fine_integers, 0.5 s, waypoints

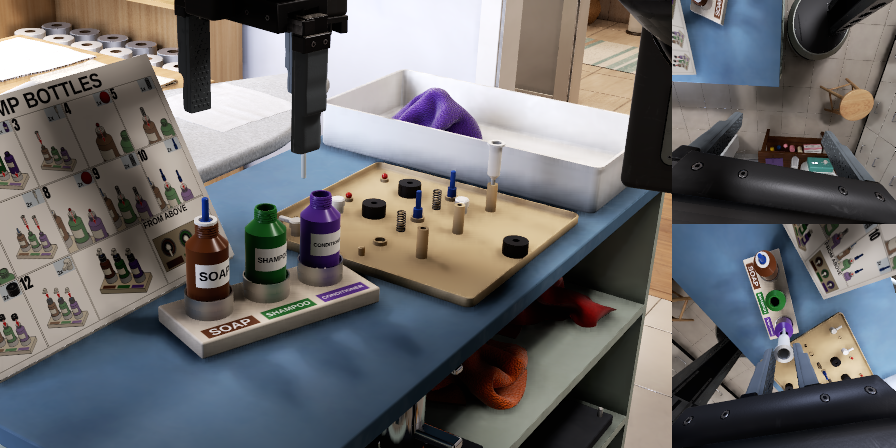R 528 -111 281, -1 0 -100, 81 -59 -1, 26. L 389 359 404, 0 0 -100, -91 42 0, 110. Base. Camera 80 1046 650, 30 -86 -40, -94 -34 3
52823,-11095,28134,-27994,-14151,104,2551,38915,35920,40447,-16862,26454,-6,11000,0,0,0

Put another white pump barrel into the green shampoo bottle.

55627,-5818,26820,-28012,-14165,-36,0,38892,35888,40462,-16866,26460,-18,11000,-2,0,4
